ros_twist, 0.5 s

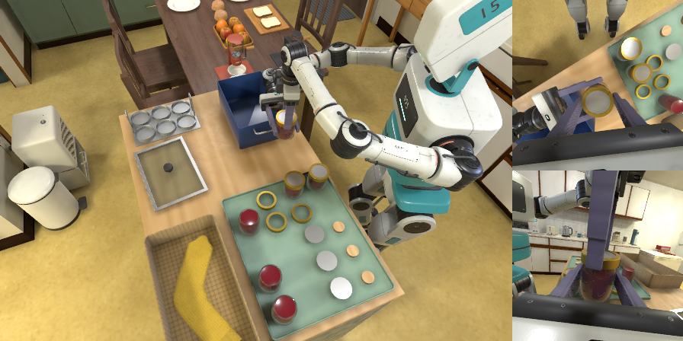R 507 -11 182, -28 96 -9, 96 28 -1, 70. L 509 -26 229, 0 0 -100, -9 100 0, 73. Base. Camera 553 795 1068, 4 -57 -82, -100 -8 0

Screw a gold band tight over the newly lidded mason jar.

right_twist: {linear: {x: 0.000, y: 0.000, z: 0.000}, angular: {x: 0.00, y: 0.00, z: 0.00}}
right_gripper: {position: 0.061}
left_twist: {linear: {x: 0.000, y: 0.001, z: 0.000}, angular: {x: 0.01, y: 0.00, z: -0.62}}
left_gripper: {position: 0.066}
cmd_vel: {linear: {x: 0.000, y: 0.000}, angular: {z: 0.000}}
